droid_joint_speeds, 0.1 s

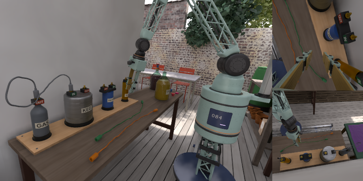R joints 69 34 127 -28 7 -17, 249 -629 927, 2 -22 -97, -43 -88 19, 45. Torso joints 145. Base. Camera 1117 -68 1208, -83 -48 -27, -52 85 7

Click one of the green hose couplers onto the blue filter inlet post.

[0.12, 0.15, 0.00, -1.16, 0.42, 0.34, 0.74, 0.000, 0.000, 0.000, 0.00]
